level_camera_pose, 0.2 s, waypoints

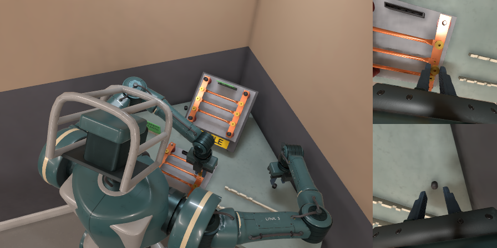R 394 1119 601, 0 100 1, 99 0 14, 36. L 76 1080 614, 1 100 0, 88 0 -47, 19. Base. Camera 1178, 1 78 62, 100 -2 0
R599780400500600501599500514036 L519770403501600500588500453019 B500500500

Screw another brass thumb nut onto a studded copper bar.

L519770403501600500588500453000
